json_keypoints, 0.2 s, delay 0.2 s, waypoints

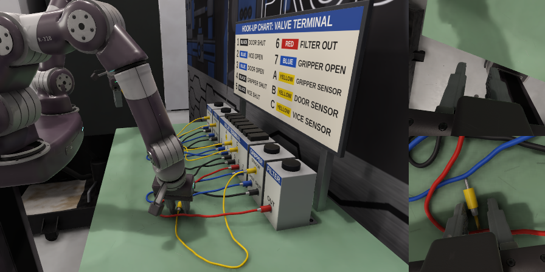R 423 -244 16, 15 35 -92, 92 -40 0, 30. L 250 423 164, 0 1 -100, 18 -98 -1, 30. Base. Camera 345 -841 448, 23 91 -35, 97 -25 -1
{"right": {"points": [404.7, -286.6, 127.2, 400.2, -234.4, 16.4, 445.8, -254.0, 16.5]}, "left": {"points": [249.8, 421.8, 283.9, 254.3, 398.9, 163.6, 245.5, 447.9, 164.2]}, "base": [0.0, 0.0, 0.000]}

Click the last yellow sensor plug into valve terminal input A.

{"right": {"points": [409.8, -272.8, 129.1, 399.9, -225.1, 16.7, 446.6, -241.0, 16.6]}, "left": {"points": [248.9, 422.3, 283.8, 254.5, 399.1, 163.6, 245.6, 448.1, 164.0]}, "base": [0.4, 0.0, 0.000]}
